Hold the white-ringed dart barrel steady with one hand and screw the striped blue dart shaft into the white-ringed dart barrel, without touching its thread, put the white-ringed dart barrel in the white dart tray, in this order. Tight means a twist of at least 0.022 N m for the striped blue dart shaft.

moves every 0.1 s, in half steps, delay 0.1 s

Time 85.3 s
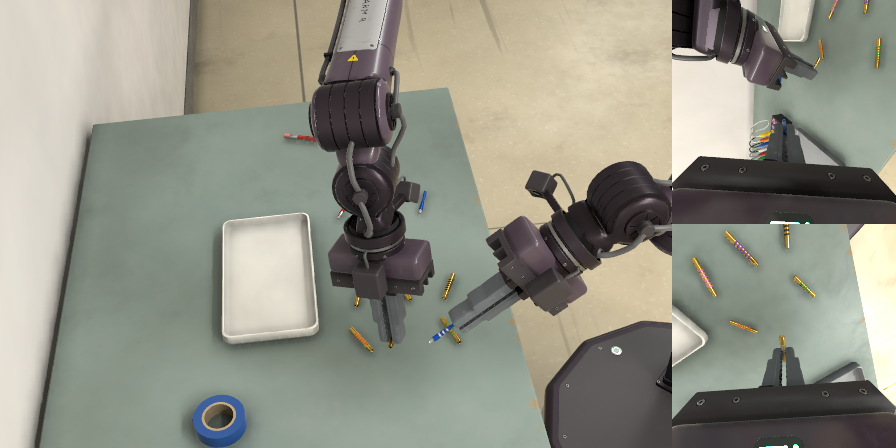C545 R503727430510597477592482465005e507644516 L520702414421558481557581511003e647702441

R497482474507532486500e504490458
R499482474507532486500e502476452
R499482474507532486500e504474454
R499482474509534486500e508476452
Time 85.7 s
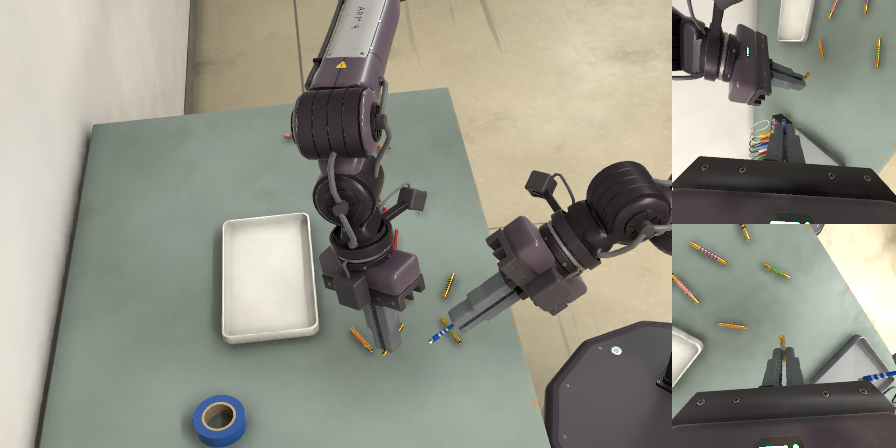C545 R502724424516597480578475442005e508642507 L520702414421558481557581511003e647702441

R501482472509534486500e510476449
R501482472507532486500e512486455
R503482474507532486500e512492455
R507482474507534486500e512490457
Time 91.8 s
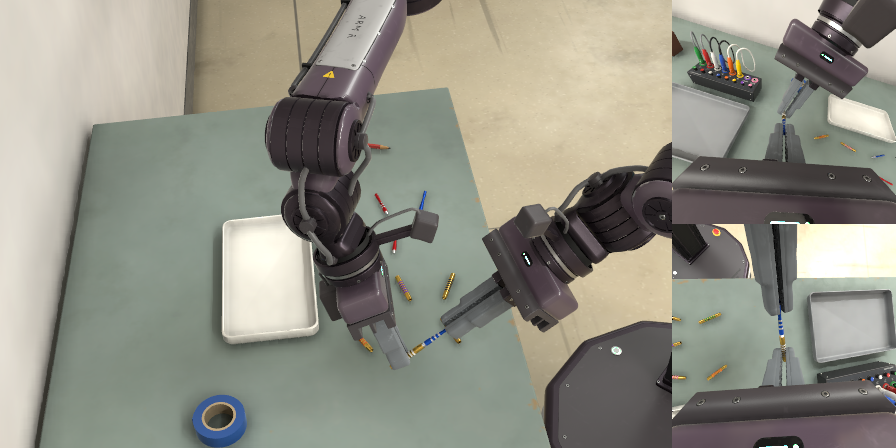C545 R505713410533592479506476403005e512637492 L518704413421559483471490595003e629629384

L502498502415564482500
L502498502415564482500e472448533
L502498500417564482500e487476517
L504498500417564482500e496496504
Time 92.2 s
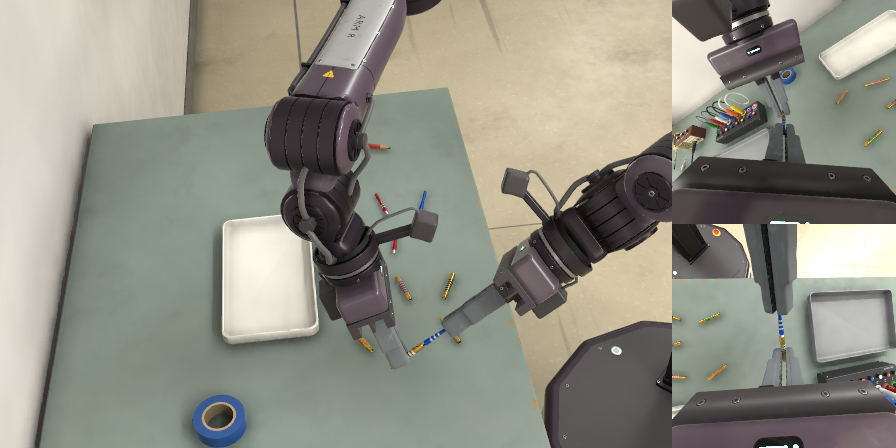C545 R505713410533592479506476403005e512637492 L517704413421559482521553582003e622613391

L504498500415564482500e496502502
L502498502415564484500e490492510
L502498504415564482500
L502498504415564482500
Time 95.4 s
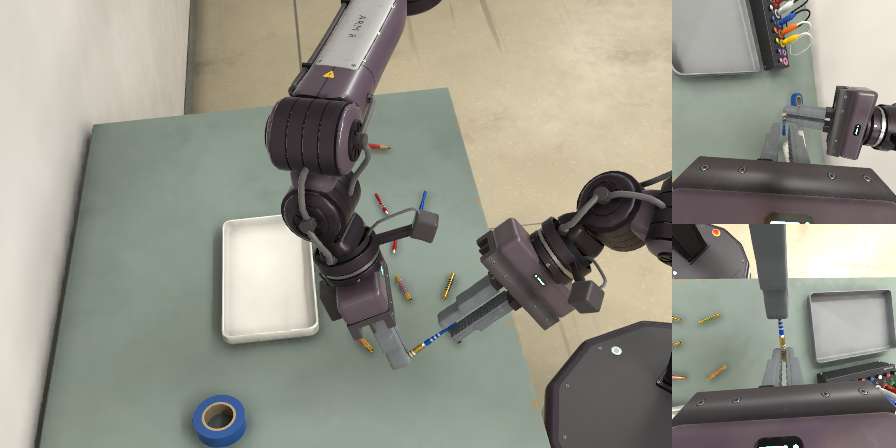C545 R505713410533592479506476403006e512637492 L517704413421559483439421511011e643668388

L502498500585438518500
L502498500583436518500
L502498502583436518500
L502498502583438518500
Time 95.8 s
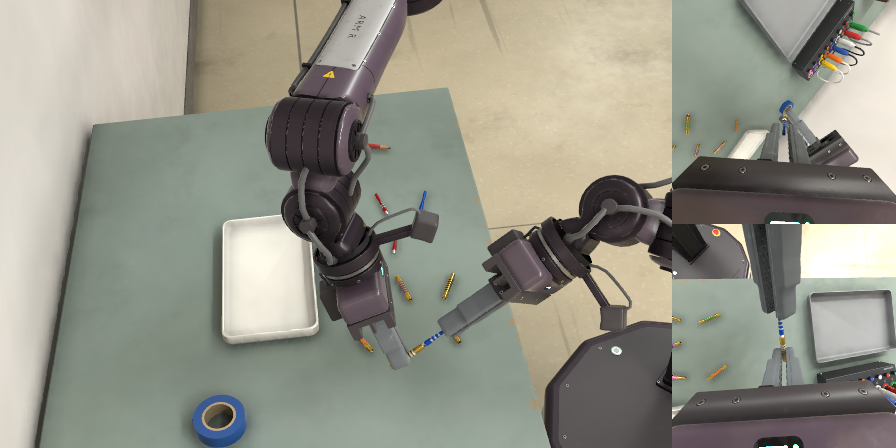C545 R505713410533592479506476403006e512637492 L517704413421559483464433435011e646684400

L502498500585438518500
L502498500585438518500
L504500500583438518500
L502498500583436518500
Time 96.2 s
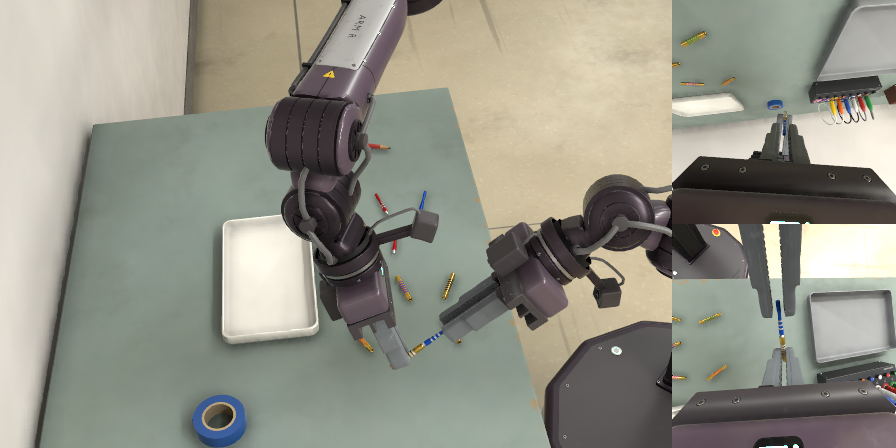C545 R505713410533592479506476403006e512637492 L517704413421559484512488401011e647696418

L502498500583436518500
L502498502583438518500
L504498500583438518500e487506559
L504498500577442516500e493500520
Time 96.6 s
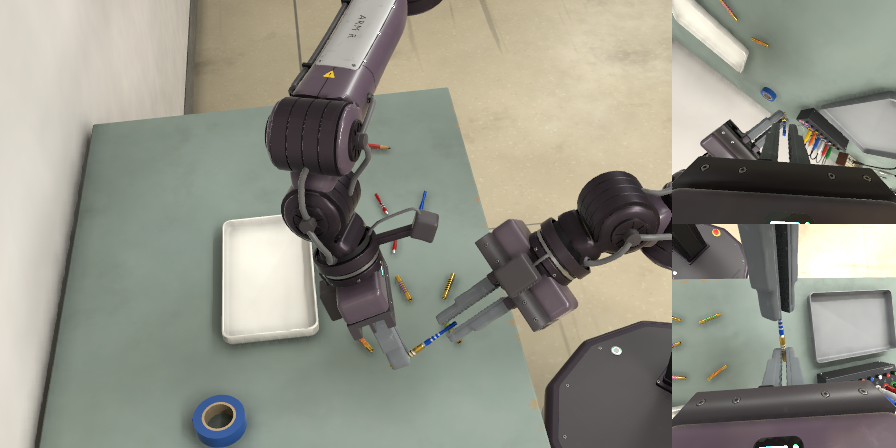C545 R505713410533592479506476403006e512637492 L517704413421559484552551432011e645701438

L502498500547464510500
L502498500516488503500
hold
hold
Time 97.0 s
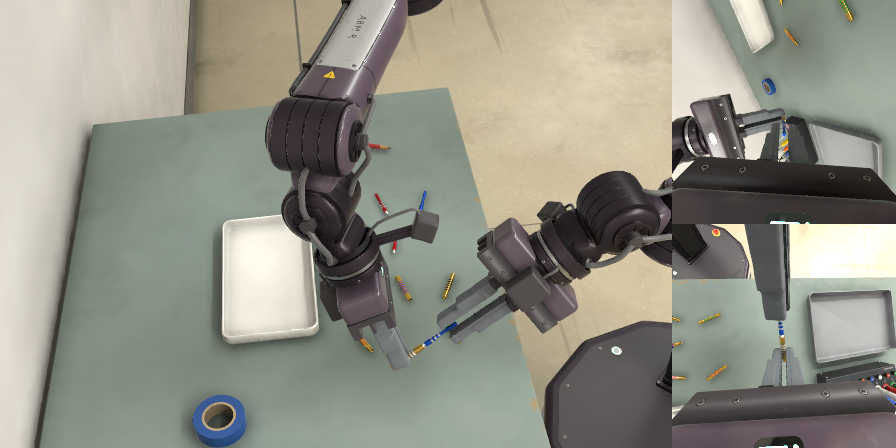C545 R505713410533592479506476403006e512637491 L517704413421559483561570463011e644701442

hold
hold
L504498500496498502500
L504498500496496504496
L504498500498498504500
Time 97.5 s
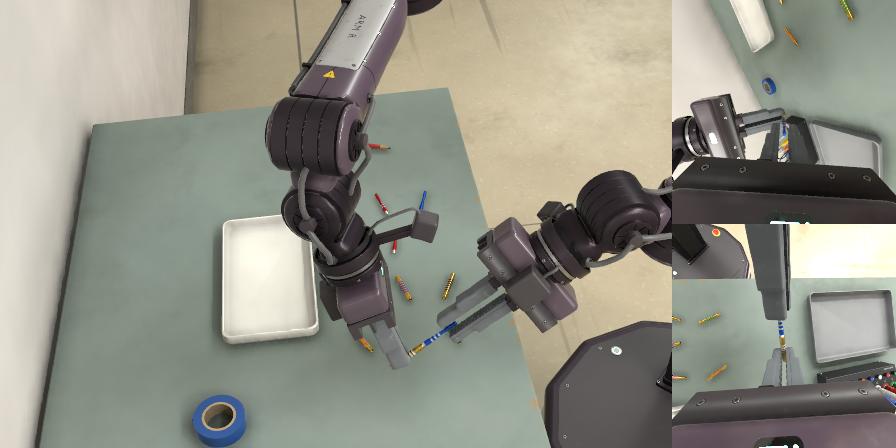C545 R505713410533592479506476403006e512637491 L517704413421558482560570462011e645702441

L502498502498500502496
hold
L502500500500500500497
hold
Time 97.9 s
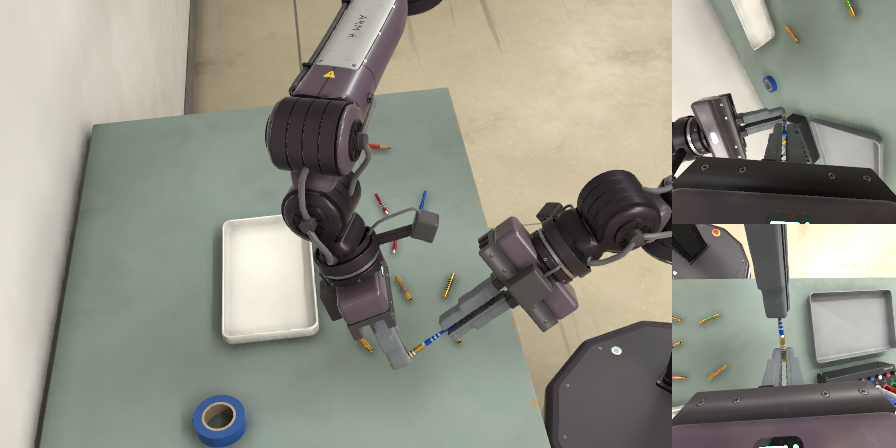C545 R505713410533592479506476403006e512637491 L517704413420557481559571462005e646702440

hold
L504498502
L504498502494504498504e497498486
L502498502464526492500
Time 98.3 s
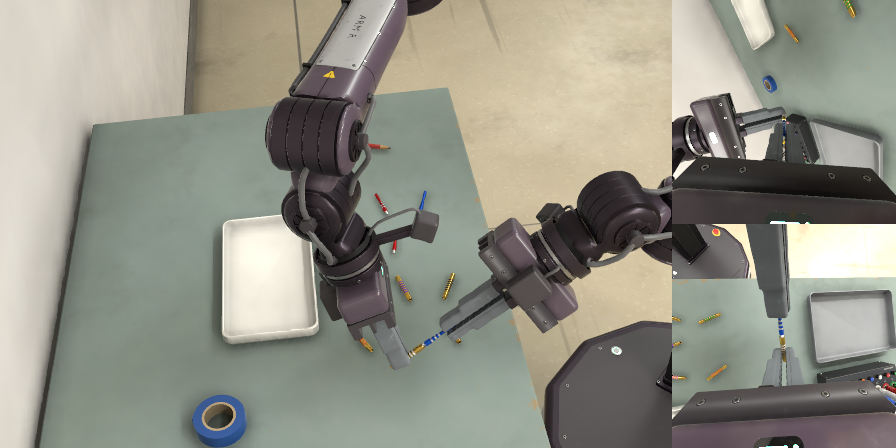C545 R505713410533592479506476403006e512637491 L517704413420557481560571462003e646702440

L502498500431550483500
L502498500417560480500
L504498500413562480500
L504498502413562480500
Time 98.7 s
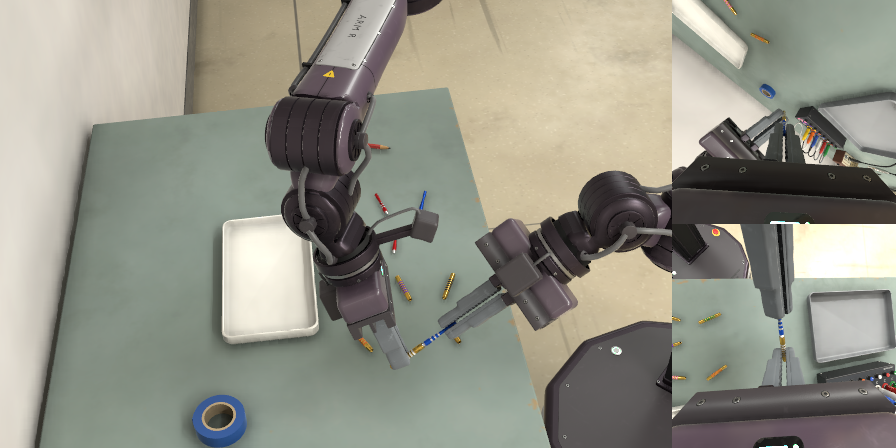C545 R505713410533592479506476403006e512637492 L517704413420557481550545426003e648699425

L502498502415562480500
L502498502415562480500
L502498502415560480500e488438420
L504498500415560480500
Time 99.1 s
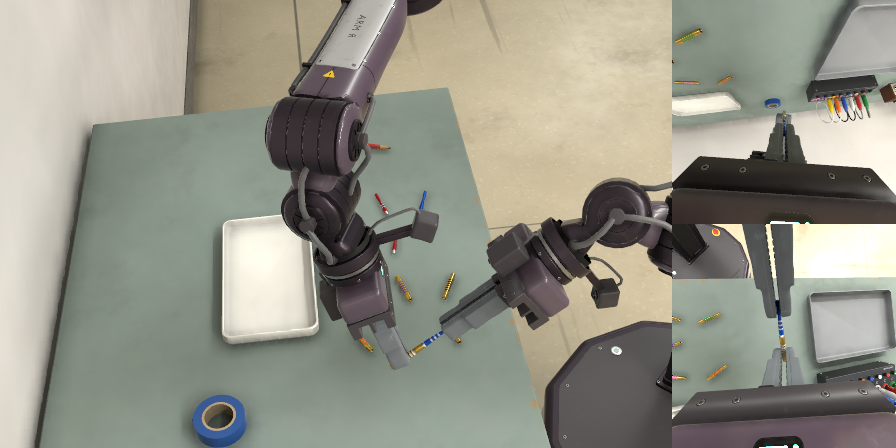C545 R505713410533592479506476403006e512637492 L517704413420557481502471404003e648689406

L504498500415562480500
L502498500415562480500
L502498502415560480500
L502496502415560480500
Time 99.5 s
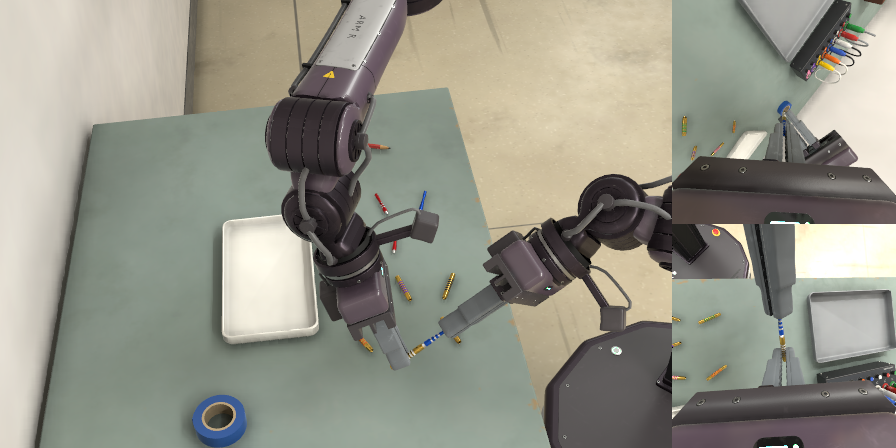C545 R505713410533592479506476403006e512637492 L517704413420557481461427444003e645674392

L504498502415562480500
L504498500415562480500
L504498500413562480500
L502498502413562480500e467420488
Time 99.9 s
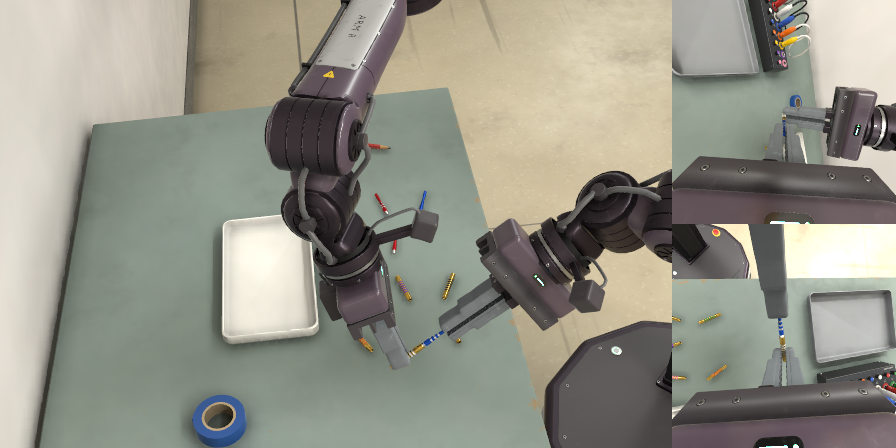C545 R505713410533592479506476403006e512637492 L517704413420557481440427531003e640658384

L502498502415560480500
L502498502415560480500
L502498500415562480500
L504496500415562480500e465418512
